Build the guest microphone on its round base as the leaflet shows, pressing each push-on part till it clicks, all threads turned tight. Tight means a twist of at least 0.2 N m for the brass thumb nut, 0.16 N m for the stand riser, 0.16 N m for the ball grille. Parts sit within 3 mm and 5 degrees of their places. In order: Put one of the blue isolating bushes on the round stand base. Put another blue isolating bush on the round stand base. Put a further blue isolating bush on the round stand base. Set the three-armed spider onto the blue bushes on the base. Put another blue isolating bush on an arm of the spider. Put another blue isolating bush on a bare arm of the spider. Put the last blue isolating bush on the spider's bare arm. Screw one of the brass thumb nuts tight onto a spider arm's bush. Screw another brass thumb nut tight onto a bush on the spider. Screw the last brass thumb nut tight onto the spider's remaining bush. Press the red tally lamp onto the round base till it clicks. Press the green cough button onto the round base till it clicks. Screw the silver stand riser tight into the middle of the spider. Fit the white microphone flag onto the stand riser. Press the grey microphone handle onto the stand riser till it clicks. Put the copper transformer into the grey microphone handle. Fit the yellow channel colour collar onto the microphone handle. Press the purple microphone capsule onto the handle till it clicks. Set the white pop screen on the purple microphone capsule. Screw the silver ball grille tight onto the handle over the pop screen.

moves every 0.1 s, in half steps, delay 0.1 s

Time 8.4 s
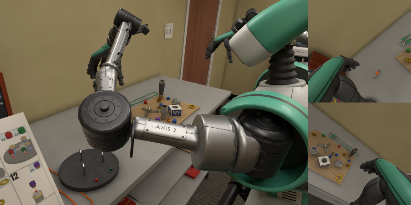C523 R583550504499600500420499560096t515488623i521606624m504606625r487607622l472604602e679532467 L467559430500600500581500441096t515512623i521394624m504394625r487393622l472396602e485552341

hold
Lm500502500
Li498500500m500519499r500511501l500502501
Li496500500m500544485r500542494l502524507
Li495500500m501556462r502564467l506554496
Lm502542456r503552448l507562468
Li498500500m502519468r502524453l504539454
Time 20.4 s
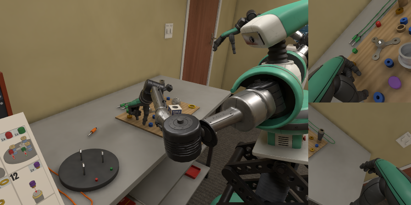C523 R608550566499600500418500557096t515488623i521606624m504606625r487607622l472604602e705532532 L493618467500600500563500422026t515481624i515424625m506457573r490460565l478461559e526574365

L502450500i500502500m500500501
L500474500500498500500i500503500
L500506500
L500514500
hold
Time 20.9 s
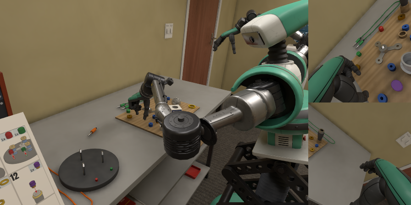C523 R608550566499600500418500557096t515488623i521606624m504606625r487607622l472604602e705532532 L493613467500600500564500423026t515482624i515424625m506457574r490460566l478461559e526573365

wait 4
L500500502
hold
hold
hold
L504492504t500501500
L511484511500502500500
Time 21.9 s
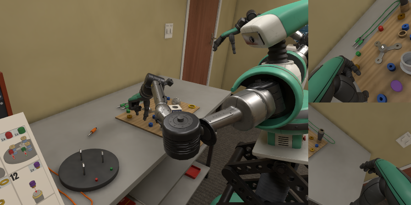C523 R608550566499600500418500557096t515488623i521606624m504606625r487607622l472604602e705532532 L493613467500600500564500423026t515482624i515424625m506457574r490460566l478461559e526573365

L526486528500506500500
L541492544500508500500
L551492553500510500500
L553490551500510500500
L549498543500508500500
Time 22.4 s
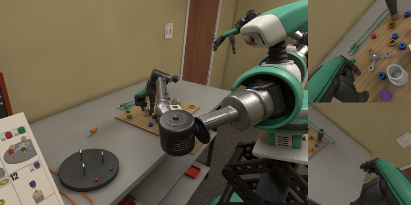C523 R608550566499600500418500557096t515488623i521606624m504606625r487607622l472604602e705532532 L501610476500600500560500420027t515482624i515424625m506457574r490460566l478461559e523575372

L540506532500506500500e492504527
L523516517
L508518506
L502514500
hold
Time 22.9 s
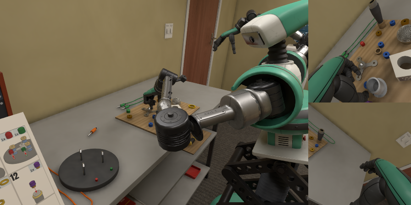C523 R608550566499600500418500557096t515488623i521606624m504606625r487607622l472604602e705532532 L509612483500600500556500417027t515483624i515424625m506457574r490460566l478461559e521577378

hold
L498514498t500497500i500502500
L498528498t500495500i500504500
L498534498i500504500
L500528498t500496500i500504500
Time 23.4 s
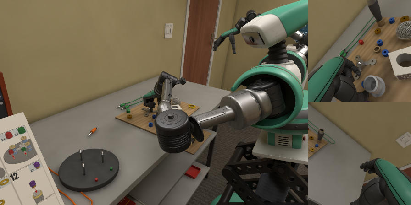C523 R608550566499600500418499557096t515488623i521606624m504606625r487607622l472604602e705532532 L509616482500600500556500417024t515480624i515426625m506457574r490460566l478461559e522578377

L500518500t500496500i500504500
Li500504500
Lt500496500i500504500
Lt500496500i500504500
Lt500496500i500504500
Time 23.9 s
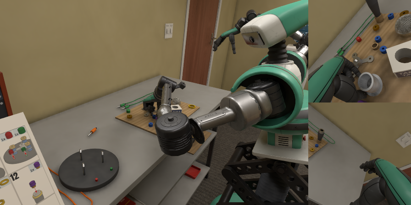C523 R608550566499600500418499557096t515488623i521606624m504606625r487607622l472604602e705532532 L509620482500600500556500417016t515475624i515432625m506457574r490460566l478461559e522579377

Lt500496500i500504500
Lt500496500i500505500
Lt500496500i500505500
Lt500496500i500505500
Lt500499500i500501500
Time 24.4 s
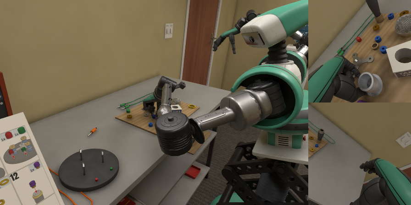C523 R608550566499600500418500557096t515488623i521606624m504606625r487607622l472604602e705532532 L509620482500600500556500417007t515469624i515438626m506457574r490460566l478461559e522579377

L500496498t501495498i501505498m500500499r500500499
L500484498t501491497i502509497m500500497r500500497l501500497
L494470492t501489496i502511496
L476468465500496500500m500500497r500500497
L458472436500490500500m500500497r500500497l501499498
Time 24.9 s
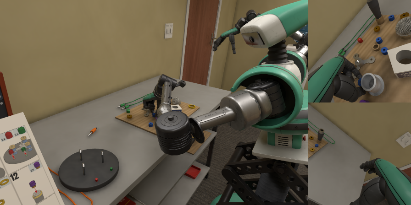C523 R608550566499600500418500557096t515488623i521606624m504606625r487607622l472604602e705532532 L509617482500600500556500417005t515468624i516439625m506457572r490460563l479461557e522578377

L445478419500484500500m500500497l501499498
L441480415500480500500i501510497m500500497r500500497l500500498
L441484413500478500500m500500497r500499497l500500498
L441484413500478500500
L441484413500476500500m500500497r500499498l500499498
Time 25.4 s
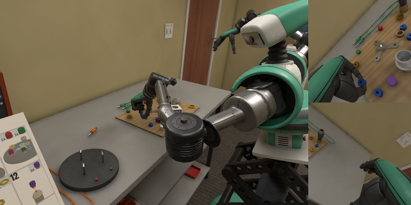C523 R608550566499600500418500557096t515488623i521606624m504606625r487607622l472604602e705532532 L495611462500600500567500426005t515468624i516439625m507456568r490460559l479460554e528571361

L441484413498476500500
L441484413498474500500m500500497r500499498l500499498
L441484413498474500500
L441482413500474500500
L441480413500474500500t501490498m500499499r500498499
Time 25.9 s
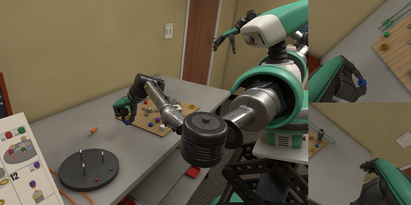C523 R608550566499600500418499557096t515488623i521606624m504606625r487607622l472604602e705532532 L479607440500600500582500443005t515468624i516439625m507456564r490459557l478459551e536564349

L441480413500474500500
L441480413498474500500
L443480413498476500500
L443480413500478500500
L443480413500480500500
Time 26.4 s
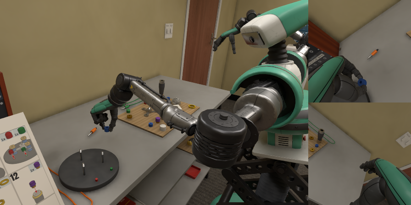C523 R608550566499600500418499557096t515488623i521606624m504606625r487607622l472604602e705532532 L464602417500600499593499463006t515468624i516439625m507455563r490457556l478459551e541560343

L443482413500482502500
L447492421500486502500
L456502435498492500500
L476516461498496500500
L491524487
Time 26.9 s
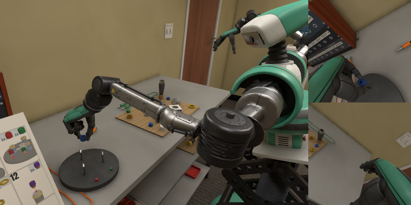C523 R608550566499600500418499557096t515488623i521606624m504606625r487607622l472604602e705532532 L450599396500600500597500476006t515468624i516439625m507455563r490457556l478459551e543558342

L500518498
hold
hold
hold
L500502500
L500506500
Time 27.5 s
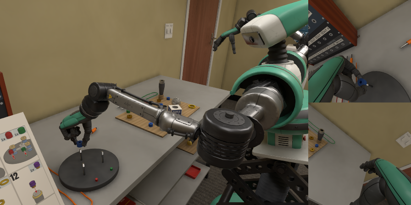C523 R608550566499600500418499557096t515488623i521606624m504606625r487607622l472604602e705532532 L449602395500600499597500477006t515468624i516439625m507455563r490457556l478459551e543558342

L500510500
L500510500
L500512500
L500512500
L500512500
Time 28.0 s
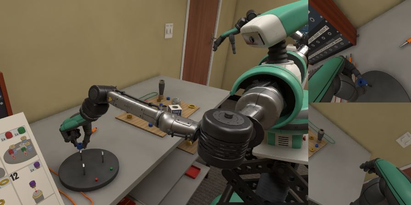C523 R608550566499600500418500557096t515488623i521606624m504606625r487607622l472604602e705532532 L449605395500600499597500477006t515468624i516439625m507455563r490457556l478459551e543558342

L500510500
L500510500
L500512500
L500512500
L500512500
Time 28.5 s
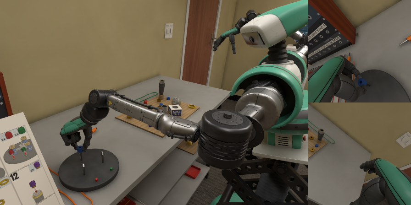C523 R608550566499600500418499557096t515488623i521606624m504606625r487607622l472604602e705532532 L448608395500600499597500477006t515468624i516439625m507455563r490457556l478459551e543559342

L500510500
L502512500
L502512500
L500512500
L500510500
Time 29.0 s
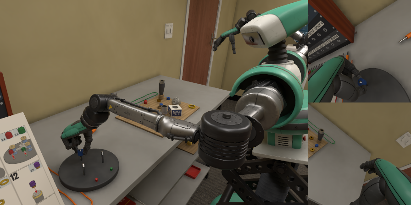C523 R608550566499600500418500557096t515488623i521606624m504606625r487607622l472604602e705532532 L449611395500600499597500477006t515468624i515439625m507455563r490457556l478459551e543559342

L500510500
L500510500
L500512500
L500512500
L500512500
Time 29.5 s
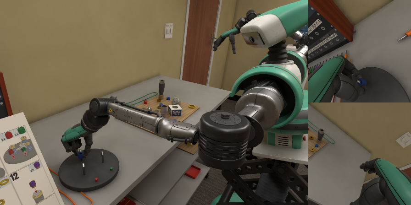C523 R608550566499600500418499557096t515488623i521606624m504606625r487607622l472604602e705532532 L448614395500600499597500477006t515468624i515439625m507455563r490457556l478459551e543559342

L500512500
L500512500
L500510500
hold
hold
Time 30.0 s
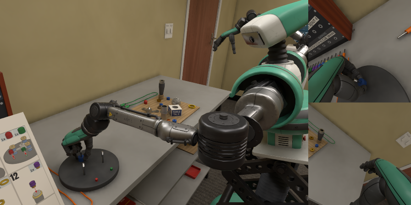C523 R608550566499600500418499557096t515488623i521606624m504606625r487607622l472604602e705532532 L448617395500600499597500477006t515468624i516439625m507455563r490457556l478459551e542560342

hold
L500504500t501492498i501507498
Lt500498499i500502499
Lt500501500i500499500
L500500500t500502500i500499500
L500486500t500502500i500498500
L502468500t500503500i500497500
L506442506500504500500t500506500i500493500m500500502r500501502l500501501
L515430517502508500500t500511500i499488500m500501505r500502504l500501503
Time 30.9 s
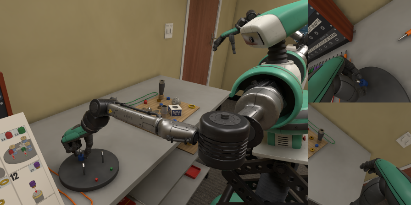C523 R608550566499600500418500557096t515488623i521606624m504606625r487607622l472604602e705532532 L449613395500600499597500477011t515471624i516436625m507455563r490457556l478459551e543559342

L535450542500514500500m500500506r500503505
L554484567500522500500i500494500m500500506r500501506l501501506
L567506580500528500500m499500506
L569512582500532498500m499501505r500500504l500500503
L567510582500534498500l500500502
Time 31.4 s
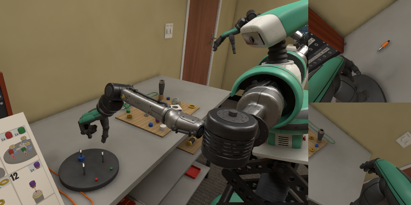C523 R608550566499600500418500557096t515488623i521606624m504606625r487607622l472604602e705532532 L461606409500600499592500460026t515481624i515425625m506456572r490459563l479461557e544557341

L567508582502534500500
L567506582502534500500r500500501
L569506582500534498500l500500501
L567504582500532498500
L567502582500530500500
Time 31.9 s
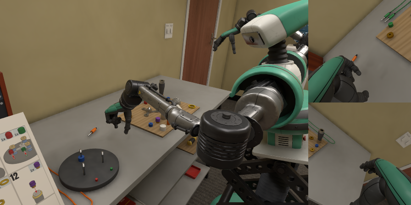C523 R608550566499600500418500557096t515488623i521606624m504606625r487607622l472604602e705532532 L479608430500600499575499434026t515482624i515425625m506457574r490460565l478461559e542559342

L567500580500528500500
L569500580500522500500
L569498582502512500500m500500501e466530540
L567498580e465530544
L561504574e465530548
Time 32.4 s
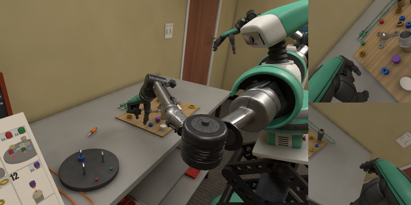C523 R608550566499600500418499557096t515488623i521606624m504606625r487607622l472604602e705532532 L496608452500600500562500421026t515482624i515425625m506457574r490460565l478461559e535566350

L552512563
L532520538
L513526513
L502518500
hold
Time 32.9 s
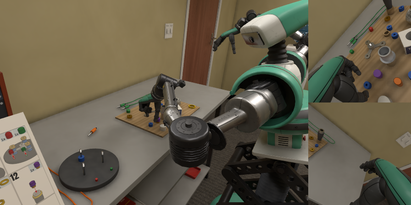C523 R608550566499600500418500557096t515488623i521606624m504606625r487607622l472604602e705532532 L505612462500600500562500421026t515482624i515425625m506457574r490460565l478461559e529573359

hold
L500500500
L500504500t500498500i500502500
L498516498t500495500i500504500
L498528498
L498532500t500496500i500504500
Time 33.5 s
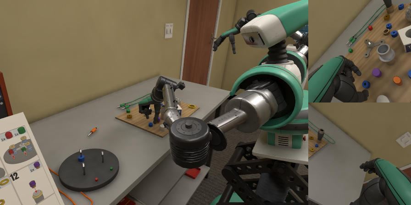C523 R608550566499600500418499557096t515488623i521606624m504606625r487607622l472604602e705532532 L505615462500600500562500421022t515479624i515427625m506457574r490460565l478461559e530573358

L500530500t500497500i500504500
L502518500t500497500
Lt500497500i500504500
Lt500496500i499504500
Li499504500
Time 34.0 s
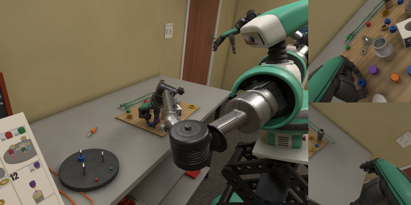C523 R608550566499600500418499557096t515488623i521606624m504606625r487607622l472604602e705532532 L505620462500600500562500421015t515474624i516432625m506457574r490460565l478461559e530575358

Lt500496500i500504500
Lt500496500i500505500
Lt500496500
Lt499496500i500505500
Lt500501500i500501500
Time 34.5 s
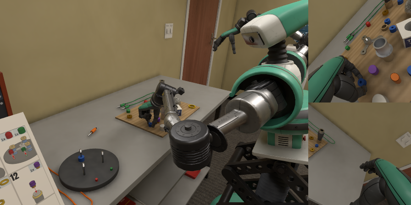C523 R608550566499600500418500557096t515488623i521606624m504606625r487607622l472604602e705532532 L505620462500600500562500421007t515469624i515437626m506457574r490460565l478461559e530575358

Lt500497499i501505499m500500499
L500498500t501492497i501509497m500500497r500500498l501500498
L498484498t501488496i501511496r500500497
L493470490t501489497m500500497l501499497
L480464463t501489497i502510497m500500497r500500497
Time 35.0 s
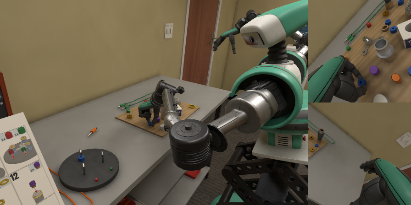C523 R608550566499600500418500557096t515488623i521606624m504606625r487607622l472604602e705532532 L505618462500600500562500421005t515468624i516440625m506457572r491460563l479461558e530574358

L462466434m500500497r499500497l500500498
L451472415m500500497l500500498
L446476407m500500497r500500497l500500498
L446478407
L446478407m500500497r500499497l500499498
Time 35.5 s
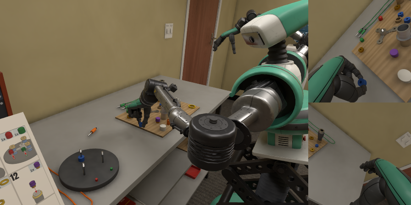C523 R608550566499600500418499557096t515488623i521606624m504606625r487607622l472604602e705532532 L494610443500600500562500421005t515468624i516439625m506456567r490460560l479460554e538564346

L446480407
L446480405m500500497l500499498
L446480405498498500500
L448480407m500499498r500499499l500499498
L448480407
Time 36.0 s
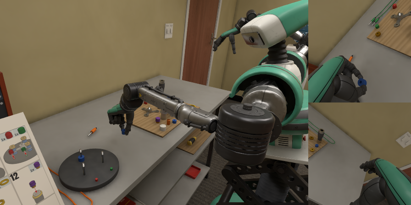C523 R608550566499600500418499557096t515488623i521606624m504606625r487607622l472604602e705532532 L480605419500600499562500422005t515468624i516439625m506456564r490459557l478459552e549552338

L448480407e515496491
L446480407t502489497r500499499
L446480407
L448482405
L448484407
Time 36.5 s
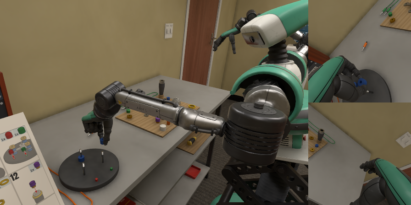C523 R608550566499600500418499557096t515488623i521606624m504606625r487607622l472604602e705532532 L466600395500600500562500422006t516468624i516439625m506455563r490457556l478458551e553551336

L453492417
L460504430
L477518457
L493526484
L500518498
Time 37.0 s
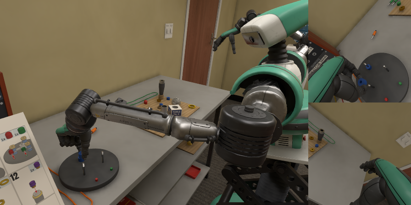C523 R608550566499600500418499557096t515488623i521606624m504606625r487607622l472604602e705532532 L456601378500600500562500422006t516468624i516439625m506455563r490457556l478458551e550553337

hold
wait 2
L500502500
L500506500
L500510500
L500512500
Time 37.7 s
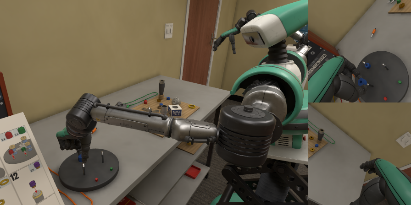C523 R608550566499600500418500557096t515488623i521606624m504606625r487607622l472604602e705532532 L456603377500600499562499422006t516468624i516439625m506455563r490457556l478458551e550553337

L500512500
L502512500
L502512500
L500510500
L500510500
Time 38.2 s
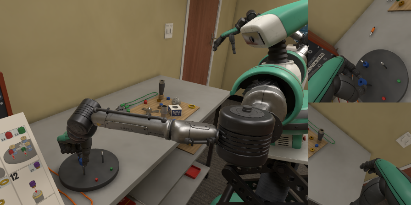C523 R608550566499600500418500557096t515488623i521606624m504606625r487607622l472604602e705532532 L456606377500600499562499422006t516468624i516439625m506455563r490457556l478458551e550553337

L500512500
L500512500
L500510500
L500510500
L500512500
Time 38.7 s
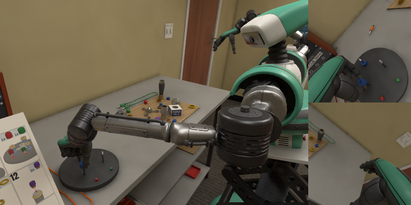C523 R608550566499600500418500557096t515488623i521606624m504606625r487607622l472604602e705532532 L456609378500600499562499422006t516468624i516439625m506455563r490457556l478458551e549554337

L500512500
L500512500
L500510500
L502510500
L500512500
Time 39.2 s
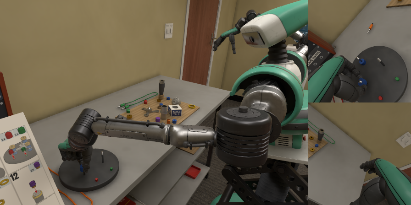C523 R608550566499600500418499557096t515488623i521606624m504606625r487607622l472604602e705532532 L456612378500600499562499422006t516468624i516439625m506455563r490457556l478458551e549554337

L500512500
L500512500
L500510500
L500512500
L500512500
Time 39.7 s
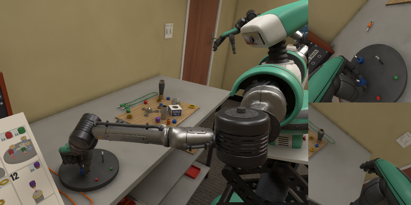C523 R608550566499600500418499557096t515488623i521606624m504606625r487607622l472604602e705532532 L456615378500600499562499422006t516468624i516439625m506455563r490457556l478458551e549554338

L500510500
L500506500
hold
hold
hold
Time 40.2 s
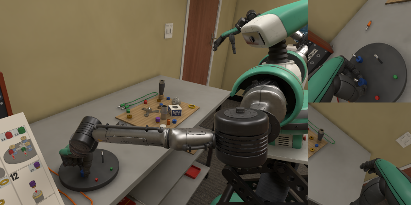C523 R609550566499600500418499557096t515488623i521606624m504606625r487607622l472604602e705532532 L456617378500600499562500422006t516468624i516439625m506455563r490457556l478458551e549555338

Lt500495499i500505499
Lt500499500i500500501
Lt500501500i500499500
L500502498t500501500i500498500
L500488500t500502500i500497500
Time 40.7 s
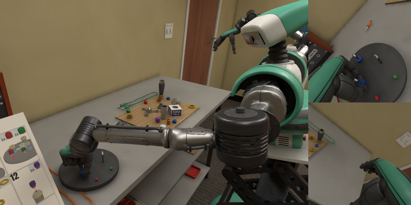C523 R609550566499600500418499557096t515488623i521606624m504606625r487607622l472604602e705532532 L456617378500600499562500422007t516470624i516439626m506455563r490457556l478458551e549555338

L500468500t500502500i500496500
L502436504500504500500t500508500i500490500m500500503r500500503l500502503
L507418514500508500500t499510500i499488500m500501504r500501504l500501503
L519428545500514500500t499509500m500500507r500502507l501502506
L533454576500520498500m500500506l501501503
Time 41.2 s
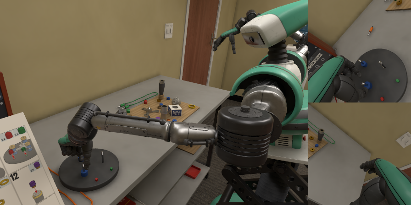C523 R608550566499600500418499557096t515488623i521606624m504606625r487607622l472604602e705532532 L457606379500600499560500420019t516477624i516429626m506456565r490458558l478459553e549553337

L540478596500524498500m500500506r500500504
L542490600500526500500m500501504r500500502l500500502
L544498599502528500500r500500502
L546502597502530500500m500500502
L546502597500532500500r500500502l500500502
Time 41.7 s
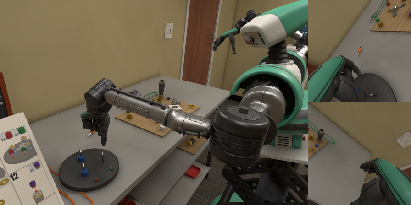C523 R608550566499600500418500557096t515488623i521606624m504606625r487607622l472604602e705532532 L467600402500600499542499409026t515482624i515424626m506457573r490459564l478460557e547555339

L546504597500532498500r500501501
L546504599502532498500
L548506599502534500500l501501501
L548506597500534500500
L548504595500534500500e459526545
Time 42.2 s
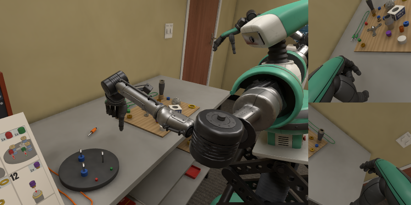C523 R608550566499600500418500557096t515488623i521606624m504606625r487607622l472604602e705532532 L479601427500600499514499401026t515482624i515424626m506456574r490460566l478461559e539561346

L548504595500534500500e459526551
L550506597502534500500
L552508597502534498500
L550508595500534500500
L550506595500532500500
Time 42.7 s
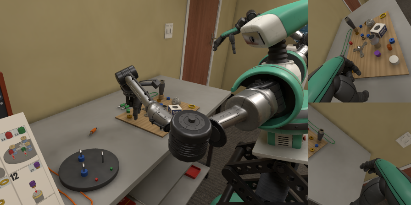C523 R608550566499600500418499557096t515488623i521606624m504606625r487607622l472604602e705532532 L492603452500600499483499401026t515482624i515424626m506456574r490460566l479461560e528569360

L552506595500530500500e467520578
L552506595502530500500e471514580
L552508595502530500500
L552508593500528500500
L554508593500524500500
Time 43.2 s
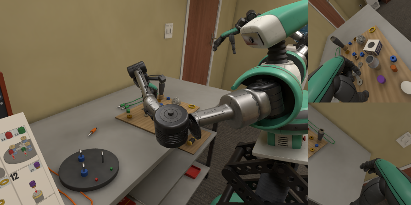C523 R608550566499600500418500557096t515488623i521606624m504606625r487607622l472604602e705532532 L505605477500600499456499410026t515482624i515424626m506456574r490460566l479461560e520575382

L556508593502522500500
L556512591502520500500
L549516583502514500500e505504578
L542522570500508500500e506502562
L527526540
